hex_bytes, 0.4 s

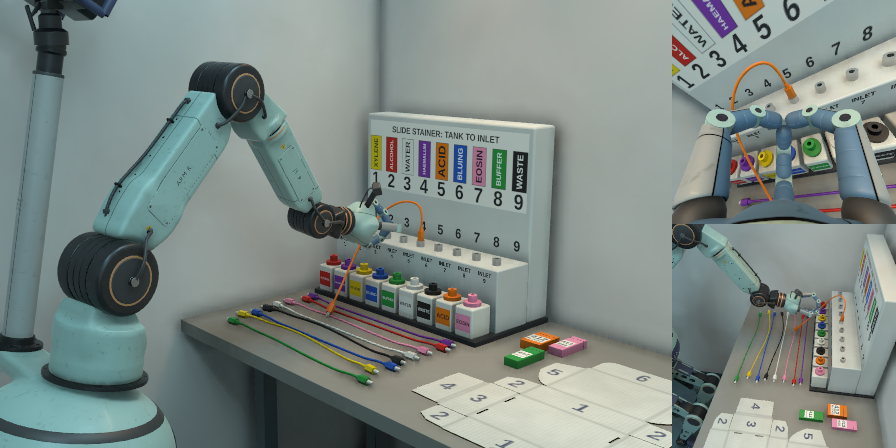R 121 399 1836, 69 23 69, 24 83 -51, 6, tips 0 -11 133, 10 5 133, -9 5 132. Base. Camera 610, 0 21 98, 100 0 0

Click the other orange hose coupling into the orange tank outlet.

6CA88E52E7BA7637ABD1A80075B7FF88A85780976985780A800800800
